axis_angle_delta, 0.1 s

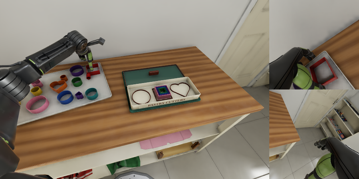R 330 -483 270, 1 0 -100, 87 -49 1, 96, tips 15 -12 123, 21 106 124, 4 106 125, -13 107 122, -28 104 102. L 654 375 64, 0 0 -100, -89 -46 0, 84, tips 15 3 124, 24 -96 125, 6 -96 125, -10 -40 66, -21 -39 60. Base. Head 10 48. Camera 99 13 516, 66 12 -75, 17 -98 0

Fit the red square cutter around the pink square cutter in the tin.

right position: 0.0 0.0 0.0
left position: 0.1 0.0 -1.5; rotation: 0.23 -0.17 0.96 0.2; gripper: 8.4; thumb: 0.0 0.0 0.0; index: 0.0 0.0 0.0; middle: 0.0 0.0 0.0; ring: 0.0 0.0 -0.1; little: 0.1 0.0 -0.1
base: 0.0 0.0 0.0
